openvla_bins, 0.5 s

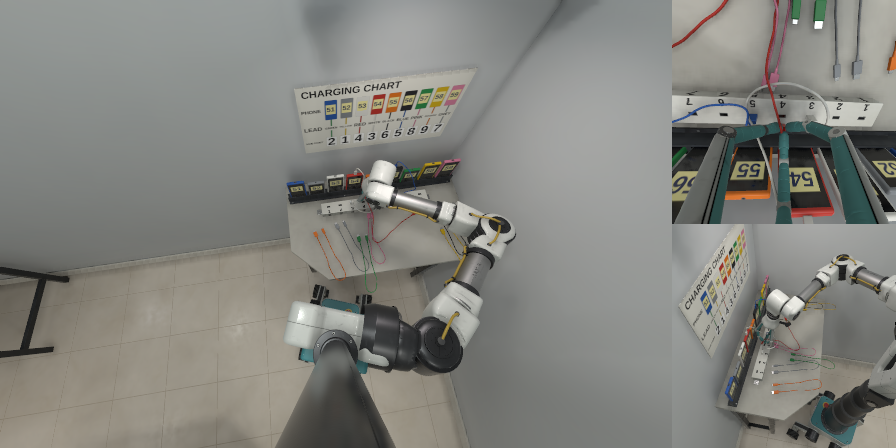R 125 -118 1113, -10 15 98, -94 -33 -4, 6, tips 0 -9 199, 8 5 199, -8 4 200. Base. Camera 1080, 0 -36 -93

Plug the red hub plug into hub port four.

128 128 132 119 140 135 8 128 128 128 128 128 128 128 127 128 128 128 128
